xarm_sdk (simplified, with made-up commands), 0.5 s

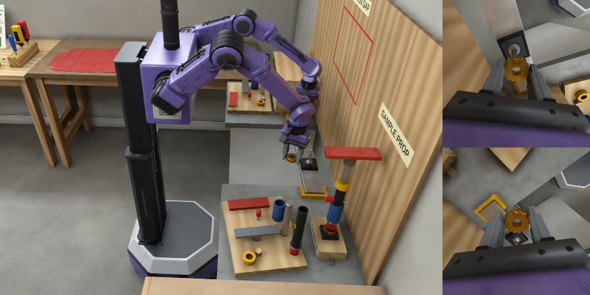R 512 -263 973, -1 0 -100, -89 45 1, 42. L 614 121 946, -1 0 -100, -87 50 1, 40. Base. Camera 283 -1321 1808, -2 80 -60, 100 4 1
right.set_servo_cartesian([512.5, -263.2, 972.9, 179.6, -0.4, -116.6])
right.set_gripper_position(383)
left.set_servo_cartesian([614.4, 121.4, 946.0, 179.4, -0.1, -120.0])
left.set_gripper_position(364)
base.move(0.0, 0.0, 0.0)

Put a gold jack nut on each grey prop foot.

right.set_servo_cartesian([600.1, -148.8, 963.4, 180.1, 0.1, -100.5])
right.set_gripper_position(292)
left.set_servo_cartesian([618.3, 119.4, 934.4, 179.9, 0.1, -120.0])
left.set_gripper_position(273)
